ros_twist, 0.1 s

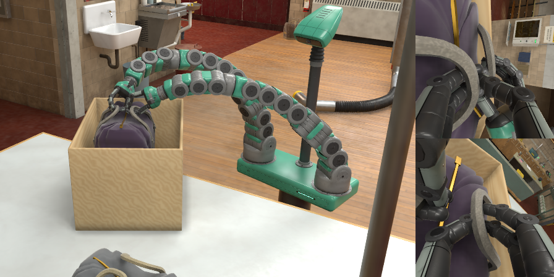R 780 -454 402, 83 34 -44, 56 -56 61, 0, tips 0 -9 144, 12 3 143, -12 -7 140. L 740 -413 413, 62 -67 -40, 19 -37 91, 0, tips 0 -6 138, 12 -10 145, -12 -7 145. Camera 1961 1133 1152, -68 -61 -41, -67 74 3

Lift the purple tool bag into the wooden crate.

right_twist: {linear: {x: 0.030, y: -0.004, z: -0.161}, angular: {x: 0.00, y: 0.00, z: 0.00}}
right_gripper: {position: 0.000}
right_thumb: {thumb_x: 0.000, thumb_y: 0.000, thumb_z: 0.000}
right_index: {index_x: 0.000, index_y: 0.000, index_z: 0.000}
right_middle: {middle_x: 0.000, middle_y: 0.000, middle_z: 0.000}
left_twist: {linear: {x: 0.020, y: -0.001, z: -0.166}, angular: {x: 0.16, y: 0.06, z: 0.01}}
left_gripper: {position: 0.000}
left_thumb: {thumb_x: 0.000, thumb_y: 0.000, thumb_z: 0.000}
left_index: {index_x: 0.000, index_y: 0.000, index_z: 0.000}
left_middle: {middle_x: 0.000, middle_y: 0.000, middle_z: 0.000}
